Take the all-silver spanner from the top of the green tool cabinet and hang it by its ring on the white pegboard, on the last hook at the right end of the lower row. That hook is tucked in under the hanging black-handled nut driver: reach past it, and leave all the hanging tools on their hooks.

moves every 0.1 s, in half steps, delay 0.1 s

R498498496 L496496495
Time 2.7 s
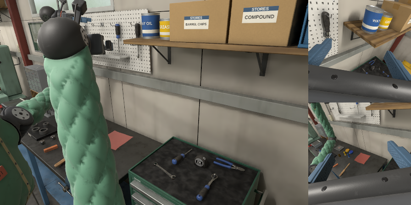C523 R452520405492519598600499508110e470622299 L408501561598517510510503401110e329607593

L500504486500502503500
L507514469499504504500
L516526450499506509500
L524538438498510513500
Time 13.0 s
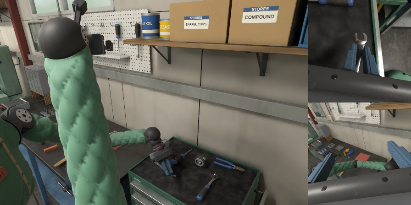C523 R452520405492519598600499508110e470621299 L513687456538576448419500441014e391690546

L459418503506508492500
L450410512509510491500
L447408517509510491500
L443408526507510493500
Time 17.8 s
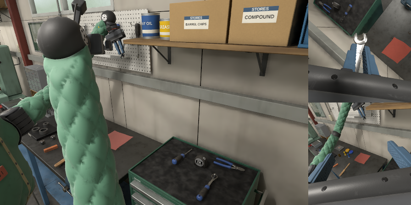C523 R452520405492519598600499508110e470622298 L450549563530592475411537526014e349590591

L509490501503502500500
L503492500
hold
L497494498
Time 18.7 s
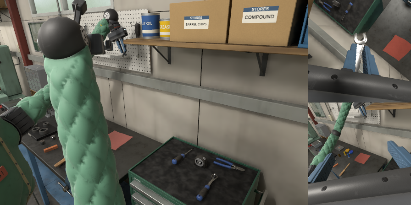C523 R452520405492519598600499508110e470622298 L453547564530592476411536528014e351588590

L497496493
hold
hold
L500496497
L509494501
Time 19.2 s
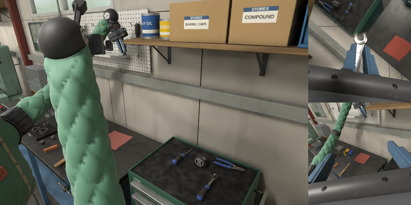C523 R452520405492519598600499508110e470622298 L453547564530592476411536528014e351588590

L519494504498500499500
L524496504497498498500
L524498504498498496500
L517502504498498496500
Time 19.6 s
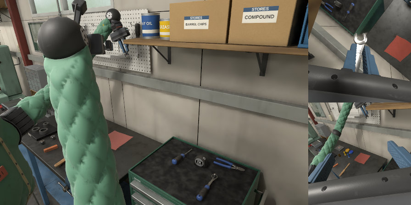C523 R452520405492519598600499508110e470622298 L457547565530592475411537527014e353587590

L510504502
hold
hold
hold
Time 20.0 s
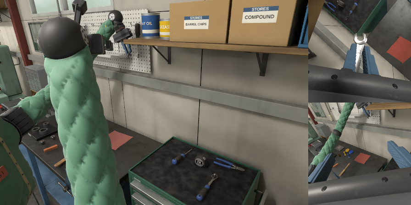C523 R452520405492519598600499508110e470622298 L460549566532591474411538525014e354587590

L498496496
L498498496
L500504500498500499500
L500508503
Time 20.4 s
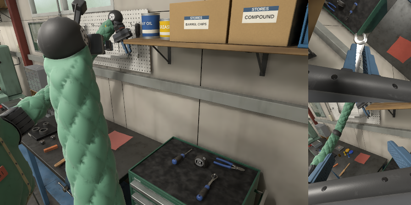C523 R452520405492519598600499508110e470622298 L460549566532591474411538525014e354587590

L501514506504500498500
L501516506509502494500
L499516504510504492500
L498516506510506492500
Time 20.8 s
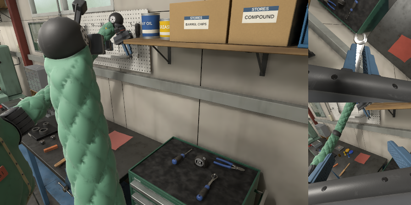C523 R452520405492519598600499508110e470622298 L461552568534591476412540527014e352589590

L500516507511504495500
L500518507511504495500
L499520509515506493500
L498520510517508493500
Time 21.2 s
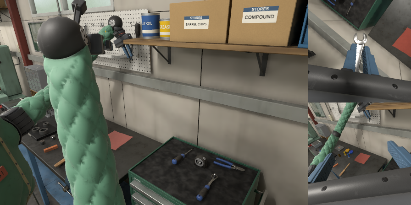C523 R452520405492519598600499508110e470622298 L462557570537591482415541533014e349591591

L497520515523510492500
L496522519526510491500
L497520522527510492500
L498520523527510492500
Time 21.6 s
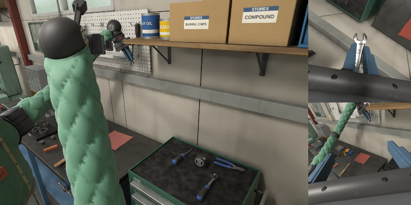C523 R452520405492519598600499508110e470622298 L462562574541591493420540545014e344594592

L500518524527510492500
L502516526527508492500
L503514527528508495500
L502512528524508497500
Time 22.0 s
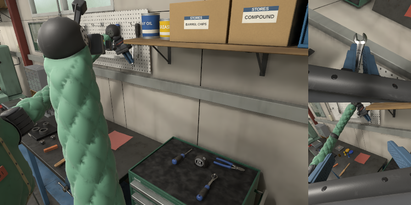C523 R452520405492519598600499508110e470622298 L463567580546588508426534558014e339597592

L501510530524508500500
L503508531526506498500
L504508532528506498500
L501508533528506498500
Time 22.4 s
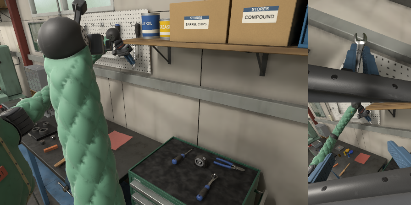C523 R452520405492519598600499508110e470622298 L464570587548585522429523567014e337598593

L500506534530506499500
L500506534530504499500
L503504534530504499500
L501502530530504499500
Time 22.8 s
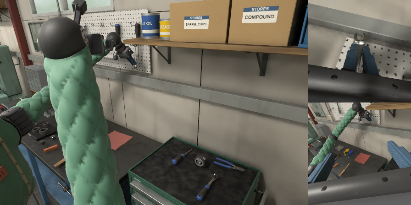C523 R452520405492519598600499508110e470622298 L465573595550578537433508573014e334600593

L500500517
L497498505506500499500
L497496498
hold
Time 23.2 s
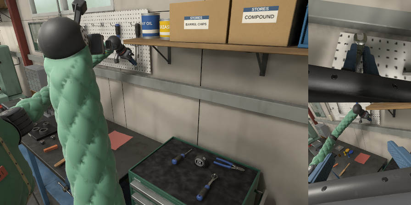C523 R452520405492519598600499508110e470622298 L465574600551573546434499575014e332601593

L498496496500500500526
hold
hold
hold
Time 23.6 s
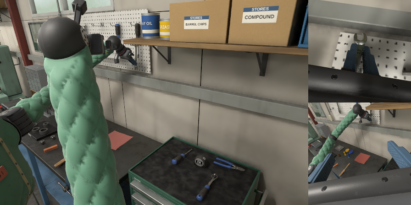C523 R452520405492519598600499508110e470622298 L465574599551573546434499575025e332601593

hold
hold
L495496494500500500540
L485500487500500500540
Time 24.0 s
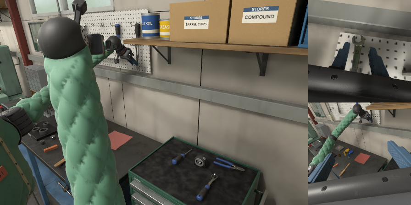C523 R452520405492519598600499508110e470622298 L465574599551573546434499575051e332601593

L474506477500500500540
L464512468500500500530
L458516459
L448520452
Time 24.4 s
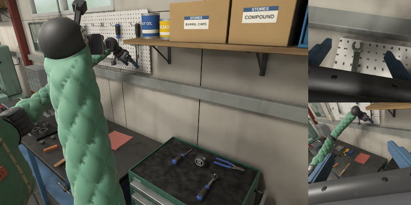C523 R452520405492519598600499508110e470622298 L460577595551573546434499575110e328602593

L445522447
L443522448
L448522452500500500500
Re499506504 L457518457e477514498
